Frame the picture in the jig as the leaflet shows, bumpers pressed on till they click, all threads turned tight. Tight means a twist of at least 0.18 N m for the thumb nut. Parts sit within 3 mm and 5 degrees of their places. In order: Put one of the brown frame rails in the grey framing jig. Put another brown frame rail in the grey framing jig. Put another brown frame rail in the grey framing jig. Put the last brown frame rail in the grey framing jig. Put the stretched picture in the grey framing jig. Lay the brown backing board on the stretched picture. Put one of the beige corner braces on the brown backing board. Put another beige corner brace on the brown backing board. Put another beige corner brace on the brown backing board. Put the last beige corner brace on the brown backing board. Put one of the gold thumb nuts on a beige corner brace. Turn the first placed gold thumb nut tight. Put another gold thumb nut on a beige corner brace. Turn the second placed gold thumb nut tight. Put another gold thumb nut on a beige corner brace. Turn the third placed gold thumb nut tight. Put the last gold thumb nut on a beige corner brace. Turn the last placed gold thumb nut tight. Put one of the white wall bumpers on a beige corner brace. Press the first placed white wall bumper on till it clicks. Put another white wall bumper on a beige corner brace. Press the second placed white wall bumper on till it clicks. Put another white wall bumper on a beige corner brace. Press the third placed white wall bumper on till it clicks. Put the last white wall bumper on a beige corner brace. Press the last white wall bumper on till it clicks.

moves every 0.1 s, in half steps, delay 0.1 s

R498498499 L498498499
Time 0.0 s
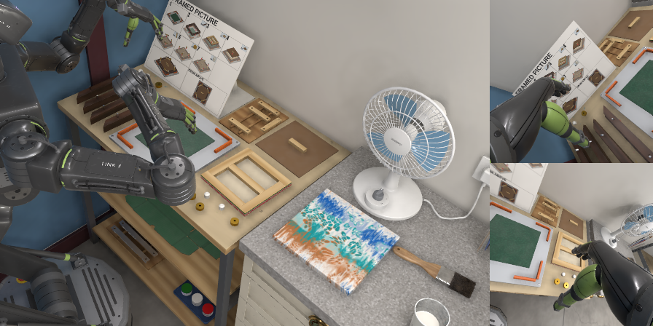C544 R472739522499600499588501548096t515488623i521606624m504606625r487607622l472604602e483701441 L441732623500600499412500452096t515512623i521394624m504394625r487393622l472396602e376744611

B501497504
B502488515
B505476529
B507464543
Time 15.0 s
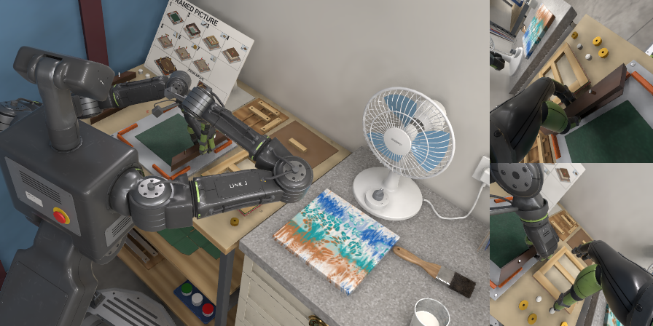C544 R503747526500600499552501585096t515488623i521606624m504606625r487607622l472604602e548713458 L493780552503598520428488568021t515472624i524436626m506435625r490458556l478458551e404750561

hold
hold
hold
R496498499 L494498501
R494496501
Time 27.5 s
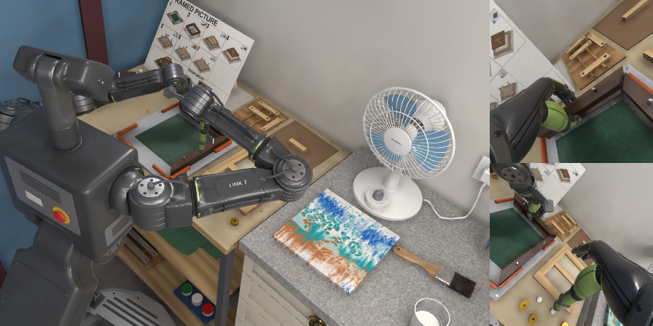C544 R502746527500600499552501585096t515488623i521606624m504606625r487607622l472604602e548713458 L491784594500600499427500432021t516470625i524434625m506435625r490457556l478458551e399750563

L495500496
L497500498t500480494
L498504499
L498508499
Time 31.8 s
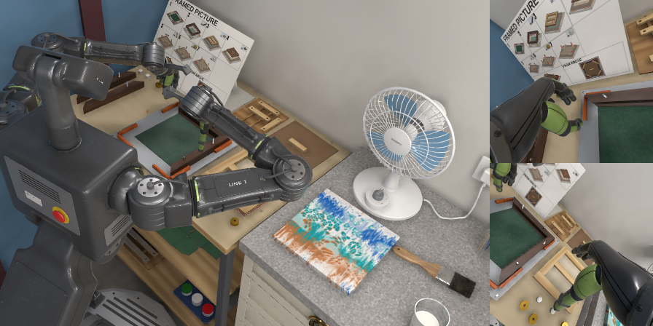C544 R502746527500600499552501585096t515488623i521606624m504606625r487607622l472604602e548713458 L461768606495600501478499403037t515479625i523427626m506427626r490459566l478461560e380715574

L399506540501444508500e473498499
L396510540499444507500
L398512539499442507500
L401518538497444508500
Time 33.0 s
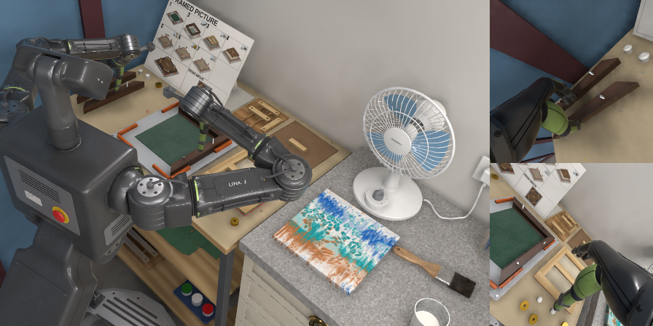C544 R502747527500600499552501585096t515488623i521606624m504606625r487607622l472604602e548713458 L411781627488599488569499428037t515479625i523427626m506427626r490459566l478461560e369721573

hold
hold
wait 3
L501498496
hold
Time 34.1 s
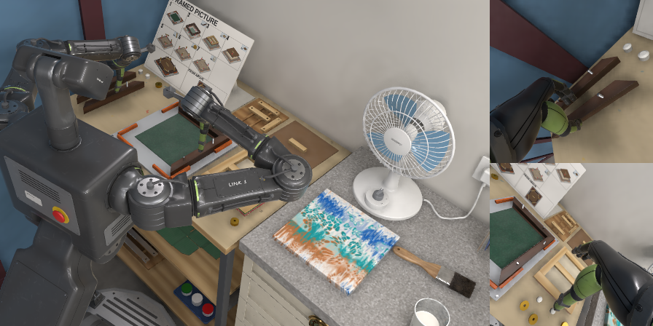C544 R502747527500600499552501585096t515488623i521606624m504606625r487607622l472604602e548713458 L411782627488599488569500427037t515479625i523427626m506427626r490459566l478461560e369721573

L498528496
L500534497
L500530497
L500520497t500494500i500506500m500506500
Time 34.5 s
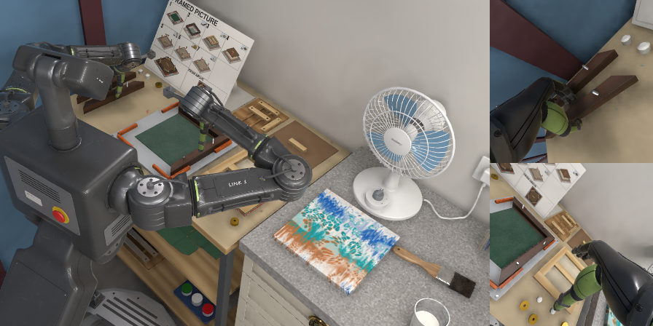C544 R502747527500600499552501585096t515488623i521606624m504606625r487607622l472604602e548713458 L411789627487598487569500428037t515479625i523427626m506427626r490459566l478461560e371725573

L500510497
L498504499t500495500i500506500m500506500
L498500499t500495500i500506500m500506500
Lt500495500i500506500m500506500
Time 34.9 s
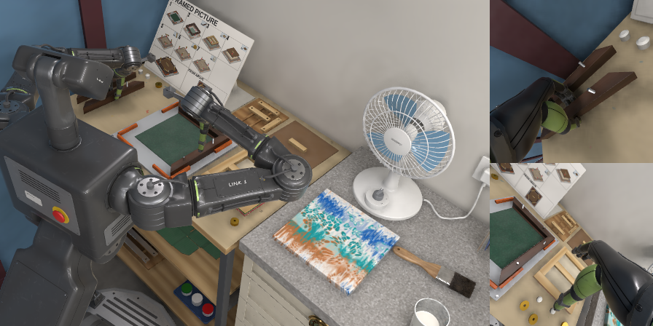C544 R502747527500600499552501585096t515488623i521606624m504606625r487607622l472604602e548713458 L410791627487598487569500428025t515474625i523433626m506434626r490459566l478461560e371726573

Lt500499499i500502499m500502499
Lt500492498i500505498m500504498r500500498l501500499
Lt501483495i499508497m499507496r500500497l501500497
Lt502478493i499511497m499509496r500500497
Lr500500497l501500497
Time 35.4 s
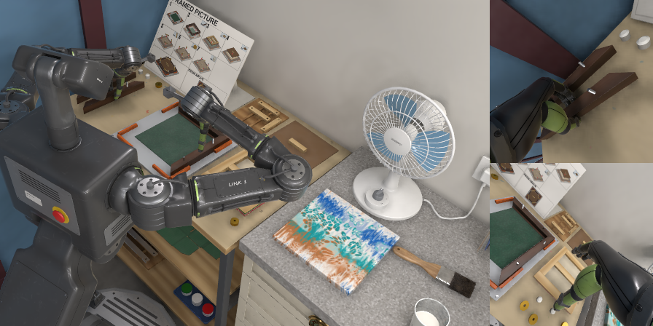C544 R502747527500600499552501585096t515488623i521606624m504606625r487607622l472604602e548713458 L410791627487598487569500428022t515473624i524435626m506436625r490459564l479461558e371726573

Li499512497r500500497
Lm500510496r500500497l500500498
L501490498t502481494i498513496r500500497l500500498
L501480496500502500500
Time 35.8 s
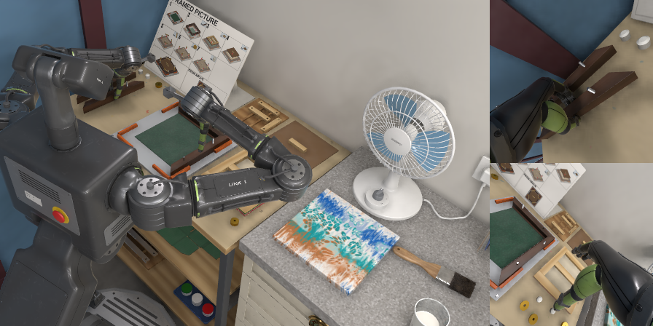C544 R502747527500600499552501585096t515488623i521606624m504606625r487607622l472604602e548713458 L410791627487598487569500428022t515472624i524435626m507436625r490460560l479461555e371725573

L507464485500508500500r500499497l500499498
L514454470500516500500e480472499
L527446447500530500500
L537446427500542500500r499499498l500499498
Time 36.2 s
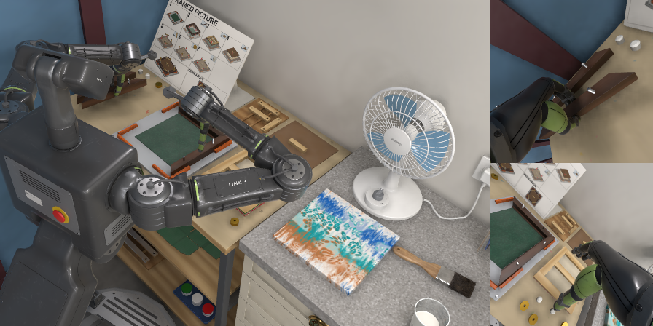C544 R502747527500600499552501585096t515488623i521606624m504606625r487607622l472604602e548713458 L414782620486598489559500420022t515472624i524435626m507436625r490459558l479460553e366720573

L546454414500550500500
L550462405500554500500
L553468401498558499500r500498499l500499499e486484499
L553472401498558499500e494482498
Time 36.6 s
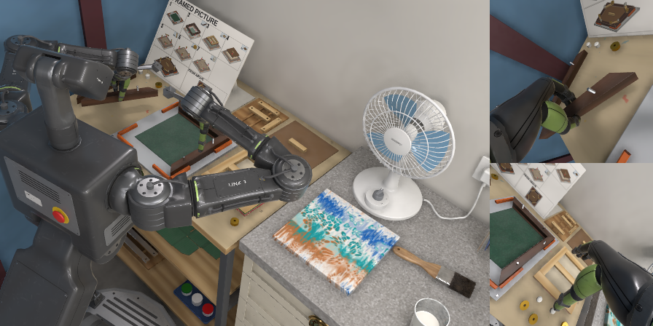C544 R502746527500600499552501585096t515488623i521606624m504606625r487607622l472604602e548713458 L424774601483599496523500403022t515472624i524435626m507436625r490458556l478458551e361717572

L551478400500556500500e504484501
L551482400499558502500
L553482401497558500500
L553486401498558499500
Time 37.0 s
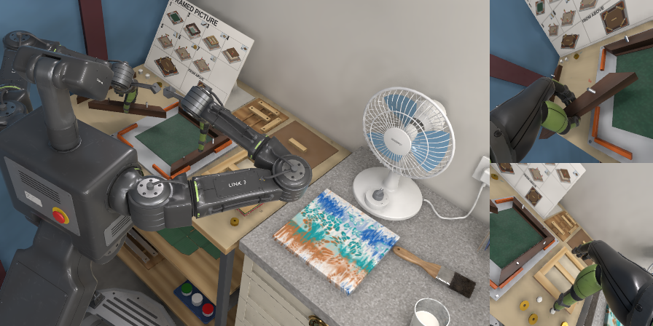C544 R502746527500600499552501585096t515488623i521606624m504606625r487607622l472604602e548713458 L433770583483598503486500401022t515472624i524435626m507436625r490457556l478458551e362714572

L551492400500558500500
L549498403500556500500e536494506
L545510411498550499500e536500506
L540520424498544499500e537510504
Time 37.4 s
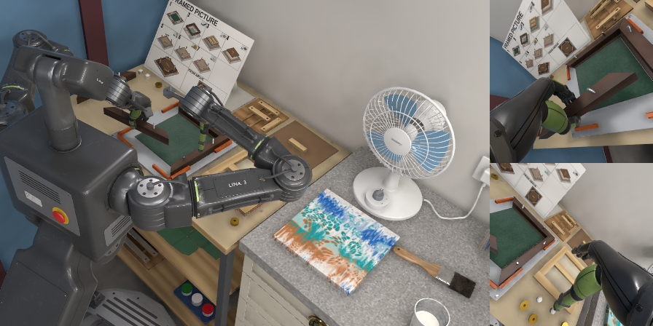C544 R502747527500600499552501585096t515488623i521606624m504606625r487607622l472604602e548713459 L444769562486598510446501416022t515472624i524435626m507436625r490457556l478458551e369714573

L526534444500532500500t504481494e530522504
L516540467500520500500e520524501
L505540484e510528500
L501524496e503518500
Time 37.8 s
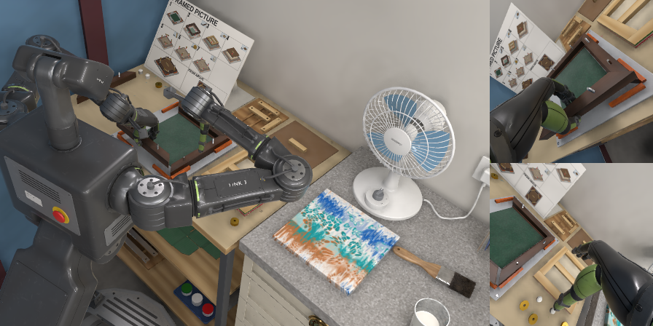C544 R502747527500600499552501585096t515488623i521606624m504606625r487607622l472604602e548713458 L450778552487598512430500429022t516472624i524434626m507436625r490457556l478458551e376719574

L498512499e496508502
Le496500502
L498498499
hold
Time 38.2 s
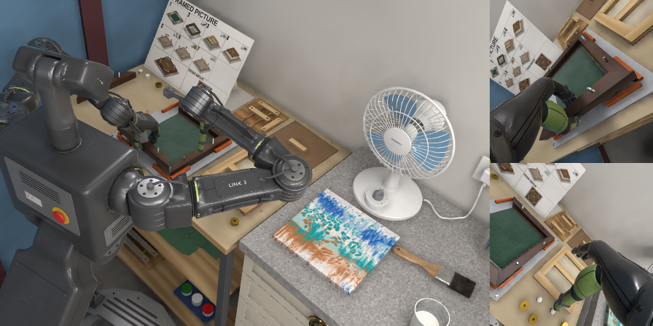C544 R502747527500600499552501585096t515488623i521606624m504606625r487607622l472604602e548714459 L450780552488598512430500429022t516472624i524434626m507436625r490457556l478458551e376720574

L498498499501500498500
L497502500502502497500
L497508500504502495500
L499512502
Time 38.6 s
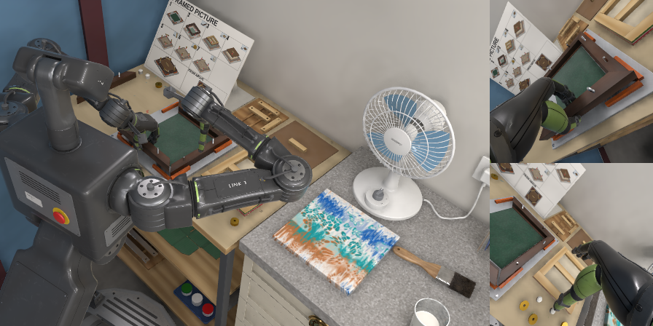C544 R502747527500600499552501585096t515488623i521606624m504606625r487607622l472604602e548714459 L450781552489599513430502429022t516472624i524434626m507436625r490457556l478458551e376720573

L499514502t502481494m499509496
L502510501
L502508501
L502504501
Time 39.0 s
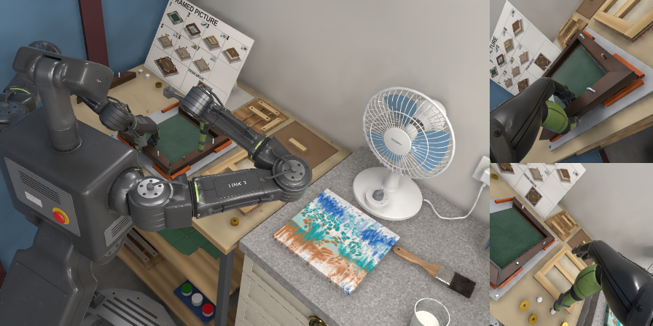C544 R502747527500600499552501585096t515488623i521606624m504606625r487607622l472604602e548714459 L450784553490599514430503429022t515472624i524435626m506436625r490457556l478458551e375722573

L502500501
L500502500
L498504499
L498508499
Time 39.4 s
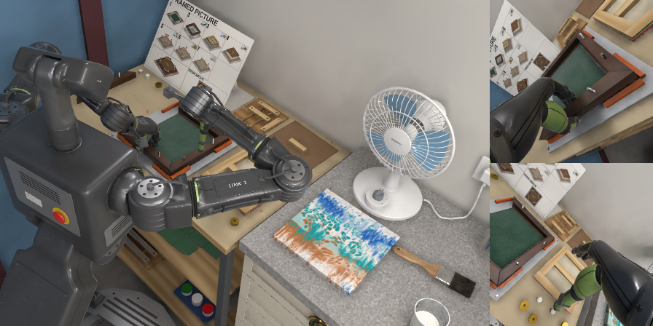C544 R502747527500600499552501585096t515488623i521606624m504606625r487607622l472604602e548714459 L450785553490599514429503429022t515472624i524435626m506436625r490457556l478458551e376723573

L498512499
L500512497
L498510499
L498506499
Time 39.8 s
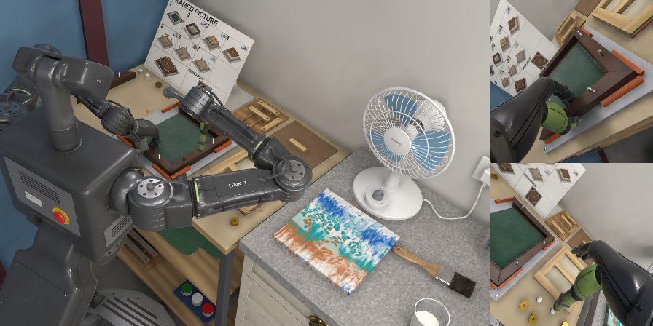C544 R502747527500600499552501585096t515488623i521606624m504606625r487607622l472604602e548714459 L450788553490599514429503429022t515472624i524434626m506436625r490457556l478458551e376725573

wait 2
Lt502485496i499510497m500506498
L498498499t501495499i500503499m500502499
Lt500501500i500499500m500499500
Lt500503500i500497500m500497500
Lt500505500i500495500m500495500
Lt500509500i500491500m500491500r500502504l500502503
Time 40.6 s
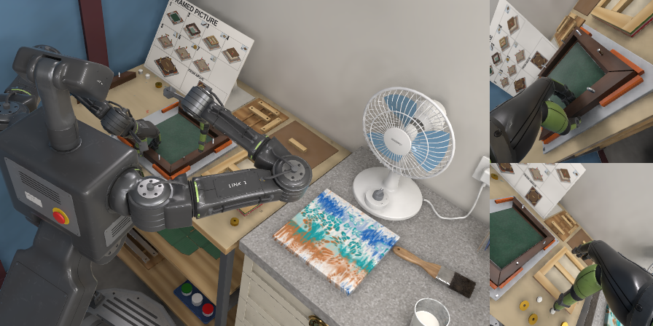C544 R502747527500600499552501585096t515488623i521606624m504606625r487607622l472604602e548714459 L450788553490599514430503429028t515475624i524432626m506432625r490457556l478458551e376726573

Lt500506500i500494500m500493500r500501503l500501503
Lr500502507l501502505
Lr500501504l501501502
L498488499i500500499r500500504l500500502
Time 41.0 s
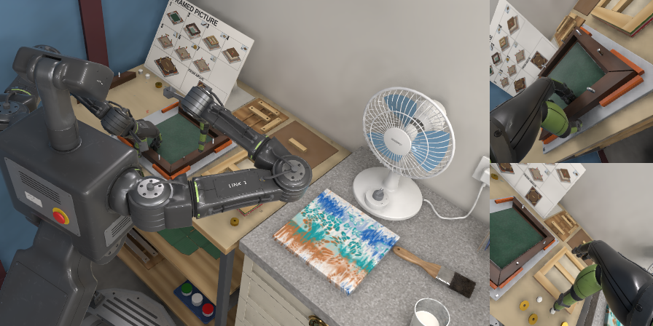C544 R502747527500600499552501585096t515488623i521606624m504606625r487607622l472604602e548714459 L450788553490599514430503429041t515481624i524426626m506425625r490459562l478460555e376726573

L498472499r500500502l501501503e499480502
L495450506501498498500r500500502e494464501
L489432514501492498500t500499500i500501500m500501500r500501503l501501503
L477430533501482496500t500496500m500502499r500501502
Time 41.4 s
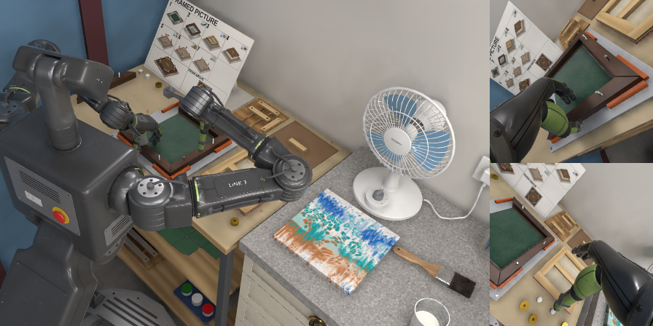C544 R502747527500600499552501585096t515488623i521606624m504606625r487607622l472604602e548713458 L449779555491599514431504427041t515481624i524426625m506426625r490459565l479461558e374719573

L464438558502470494500t500490499i500504500m500505499r500500499l500499499
L450454583503458492500t500496500i500502500m500502500r500500499l500499500
L442470599506448492500t500502500i500500501m500499500r500500501l500500501e442488490
L437482606507444491500m500498501e449492487
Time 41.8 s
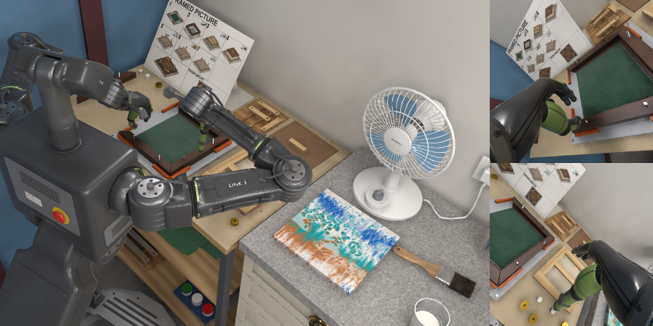C544 R502747527500600499552501585096t515488623i521606624m504606625r487607622l472604602e548713458 L442769569492599514451508413031t515475624i524429625m506429625r490460565l479461559e365715573

L434488609509442492500i500499500r500500501e453498488
L435492607509444492500e467504490
L435496607511442493500e475508493
L438500607512444494500e490508497
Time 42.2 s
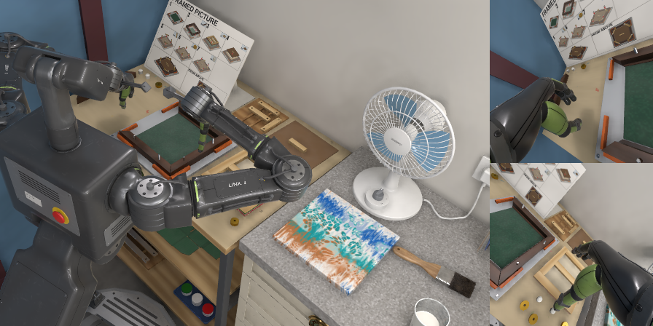C544 R502746527500600499552501585096t515488623i521606624m504606625r487607622l472604602e548713458 L426767596492598516498516401037t515479624i524427625m506427626r490460566l479461560e353715570

L437508606512444497500e502514501
L438510607514444498500e512510504
L440516605514444498500e521510506
L442520602514446498500
